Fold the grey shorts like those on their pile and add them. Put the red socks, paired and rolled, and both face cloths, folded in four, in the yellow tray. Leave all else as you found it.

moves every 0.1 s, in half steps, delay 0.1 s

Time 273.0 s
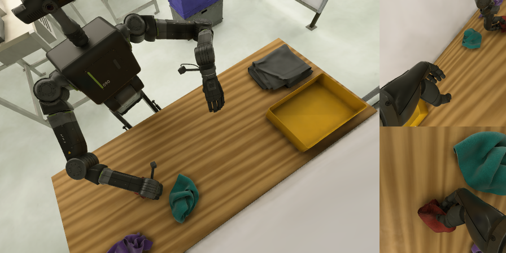C565 R413739272424564506564577495007t516533625i521555626m504554625r488549621l472550609e361676289 L500681358500600500477500597045t515483625i521423625m504423625r487424621l473421609e494661454

R501500502499500480500t499509497i500497498m500501499r499504500l499505501
R500498500499500477500t499497499i500508500m499511500r500510500l498516502
R500498500498500476500t499489500i500514500m500514500r500521501l500523500
R502498499498500476500t499486500i500515500m500513500
R502498499499500477500t499487500i500512499m500510500r500510500l501509499
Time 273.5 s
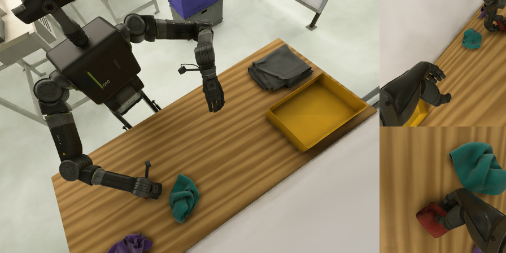C565 R415739272438579504578562494028t516524625i521568626m504567625r488567622l472571610e351678288 L500681358500600500477500597045t515483625i521423625m504423625r487424621l473421609e494661454

R503498500499500477500t499494500i500506500r500506499l501505499
R501498502499500477500t500499500i500502500l501503500
R500498500499502477500
R501498502499502477500t500502500
R503496500499500477500
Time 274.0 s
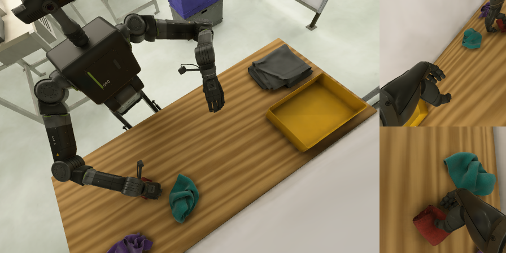C565 R417740272458591504591542493039t515520624i521574626m504573625r488573621l473576609e341680288 L500681358500600500477500597045t515483625i521423625m504423625r487424621l473421609e494661454

R502496499498500476500
R503496500498500476500
R501496502497500479500
R500496500499500477500
R500496500499500477500
